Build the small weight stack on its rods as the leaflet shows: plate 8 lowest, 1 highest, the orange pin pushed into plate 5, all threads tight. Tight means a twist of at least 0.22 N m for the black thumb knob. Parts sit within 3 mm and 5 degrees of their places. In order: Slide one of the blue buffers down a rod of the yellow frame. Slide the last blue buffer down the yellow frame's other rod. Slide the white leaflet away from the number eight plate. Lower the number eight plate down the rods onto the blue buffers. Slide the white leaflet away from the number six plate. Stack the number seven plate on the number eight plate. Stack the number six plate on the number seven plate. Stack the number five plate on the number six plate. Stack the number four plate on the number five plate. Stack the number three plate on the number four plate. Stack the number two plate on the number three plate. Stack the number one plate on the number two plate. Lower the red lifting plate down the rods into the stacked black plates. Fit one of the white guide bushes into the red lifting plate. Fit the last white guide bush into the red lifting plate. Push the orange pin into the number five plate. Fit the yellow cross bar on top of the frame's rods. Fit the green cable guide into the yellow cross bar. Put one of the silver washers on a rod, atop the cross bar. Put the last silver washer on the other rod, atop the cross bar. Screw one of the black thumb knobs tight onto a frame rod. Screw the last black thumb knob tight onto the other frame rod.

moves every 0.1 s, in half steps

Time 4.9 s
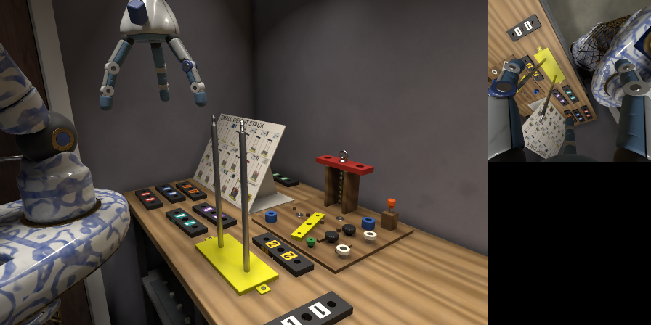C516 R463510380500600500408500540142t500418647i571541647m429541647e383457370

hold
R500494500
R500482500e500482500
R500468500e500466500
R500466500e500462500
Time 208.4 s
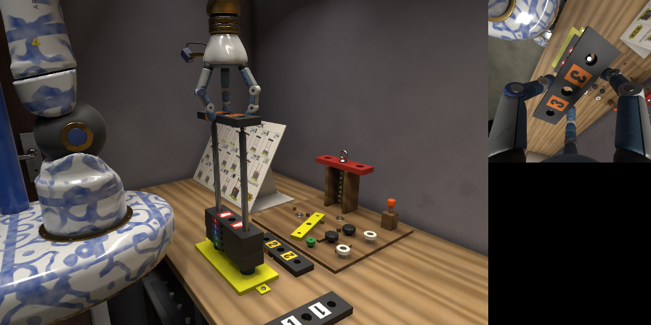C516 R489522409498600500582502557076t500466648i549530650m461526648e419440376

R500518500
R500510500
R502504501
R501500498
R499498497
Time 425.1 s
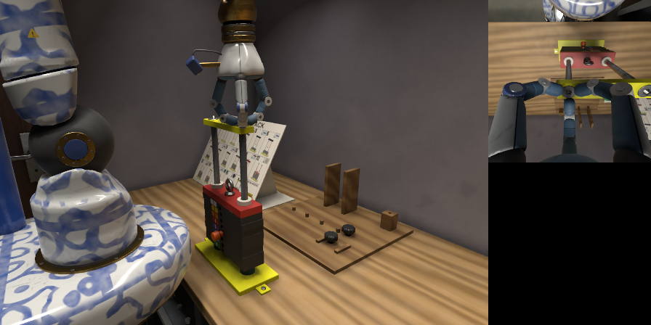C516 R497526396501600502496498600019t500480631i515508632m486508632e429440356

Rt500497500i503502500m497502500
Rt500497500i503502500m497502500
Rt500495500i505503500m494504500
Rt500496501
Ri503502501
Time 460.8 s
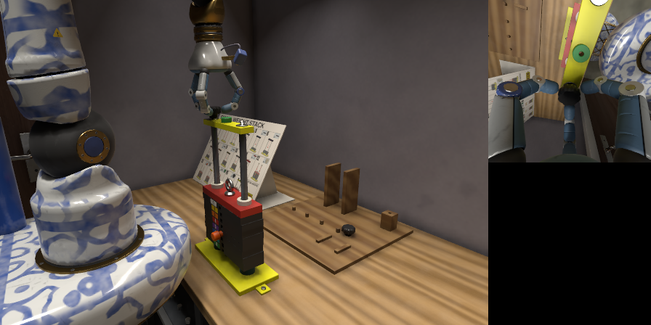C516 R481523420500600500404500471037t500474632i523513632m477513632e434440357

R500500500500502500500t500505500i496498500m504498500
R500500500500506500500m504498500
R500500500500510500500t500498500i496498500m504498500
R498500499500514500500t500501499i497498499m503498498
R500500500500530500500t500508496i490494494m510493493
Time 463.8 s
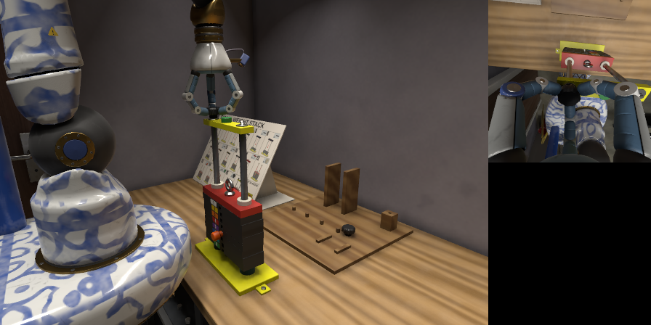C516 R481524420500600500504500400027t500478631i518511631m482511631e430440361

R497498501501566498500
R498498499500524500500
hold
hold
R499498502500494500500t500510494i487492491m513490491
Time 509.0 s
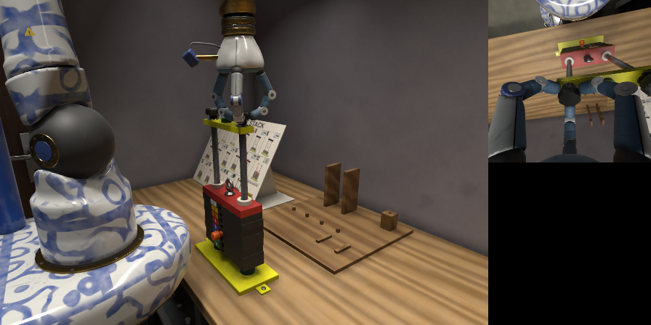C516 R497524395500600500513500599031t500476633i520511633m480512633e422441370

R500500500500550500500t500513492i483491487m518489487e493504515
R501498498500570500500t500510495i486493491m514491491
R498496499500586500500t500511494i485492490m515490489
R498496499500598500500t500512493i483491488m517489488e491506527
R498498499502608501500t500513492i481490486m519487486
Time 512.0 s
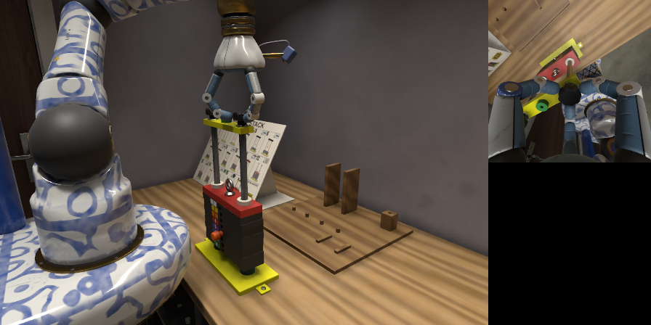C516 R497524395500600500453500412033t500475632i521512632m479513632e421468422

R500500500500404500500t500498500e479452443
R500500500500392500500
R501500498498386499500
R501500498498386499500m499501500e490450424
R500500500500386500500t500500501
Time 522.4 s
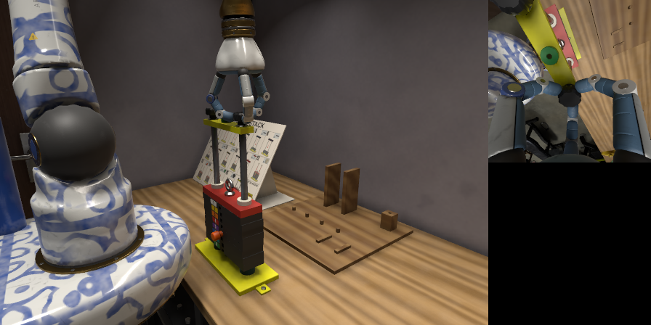C516 R497524395500600500593500464027t500478631i521505632m484515632e417447388

R498494499500502500500
Rt500509494i482496489m512486489
Rt500503498i493499497m504494497
Rt500499500i500501500m500500501
Rt500499500i500501500m499500500
R500496500t500498499i501501499m498500499
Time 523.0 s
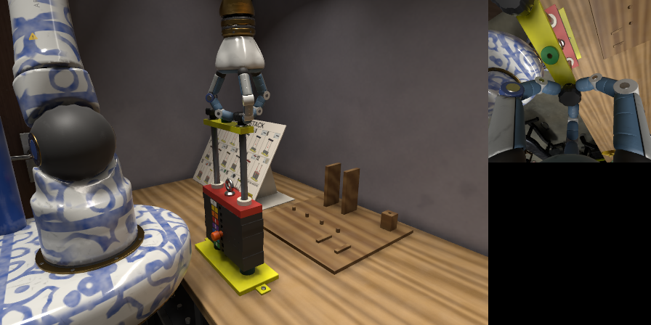C516 R497524395500600500593500464031t500477632i523506633m483517633e417447388

Rt500498500i501501499m498500499
Rt500494500i504505499m494501499
Rt500495501i503507500m493500500
Rt500497501i502506500m495499500
Ri500504501m497498501
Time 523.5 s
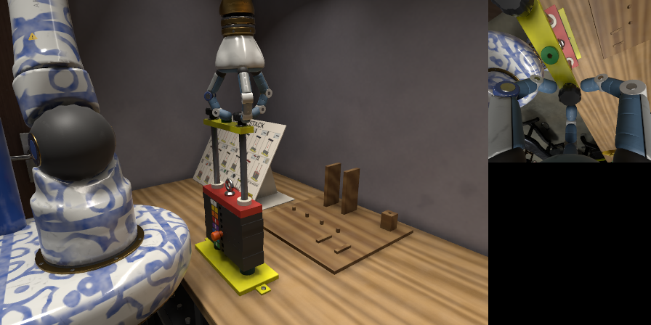C516 R497524395500600500593500463042t500471632i526512632m476517632e417447388

Ri499502500m499498500
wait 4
R500502500
hold
hold
hold
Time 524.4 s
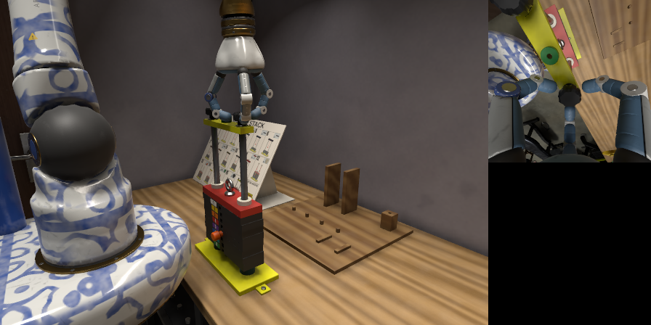C516 R497524395500600500593500463042t500471632i525514632m475515632e417447388

R501488498t500496502i505503503m495502503
R504474498t500492507i509506510m490505510
R515452495t500488512i508505511m491505511
R530434490i507504509m492504509
R551432482t500496505i504502504
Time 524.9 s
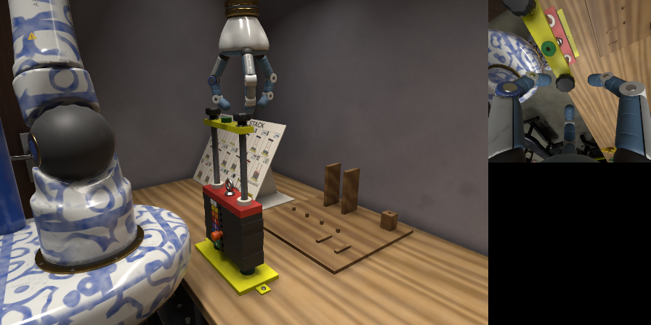C516 R500514394501600500593499463066t500459644i535520644m464520644e419446386

R565440478t500499502e567478463
R565452478t500500499e566482461
R553462483t500499500
R533474488
R520484494
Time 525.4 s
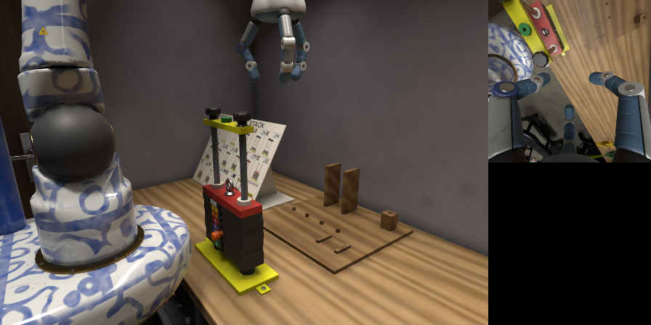C516 R514502389500600500593500463069t500458645i537521645m462521646e434441376

R510492499t500499500
hold
hold
hold
R501500498
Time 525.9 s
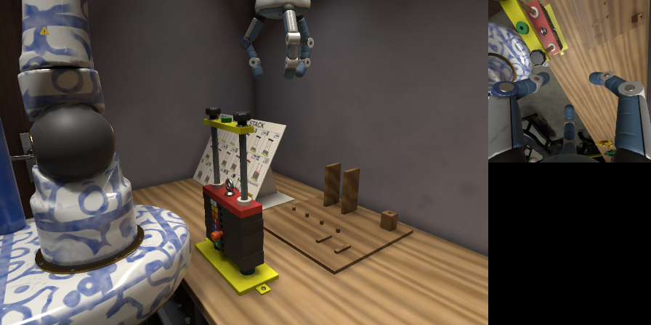C516 R515501389500600500593500463070t500457646i537521645m462521646e435441374

hold
hold
hold
hold
hold
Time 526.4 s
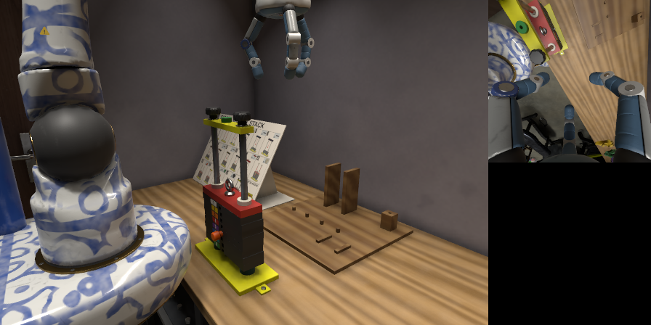C516 R516501389500600500593500463070t500457646i537521645m462521646e435441374

hold
hold
hold
hold
hold
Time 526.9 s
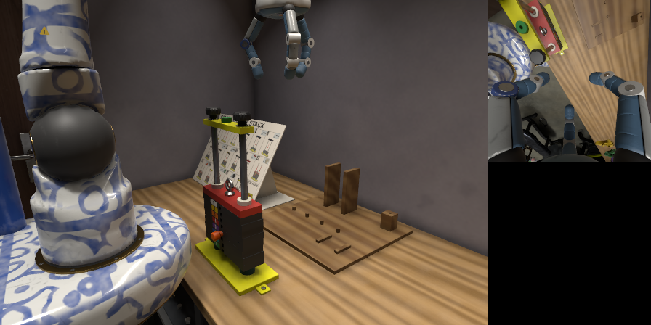C516 R516501389500600500593500463070t500457646i537521645m462521646e435441374

done
